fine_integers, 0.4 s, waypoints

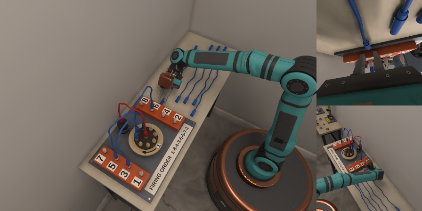R 696 -142 46, 26 71 -65, -94 35 0, 24. Camera 625 523 1014, 8 -53 -84, -98 -17 2
69605,-14246,4580,-13479,19335,6229,2364

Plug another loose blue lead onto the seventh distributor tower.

69667,-14182,1802,-13342,19399,6192,2364
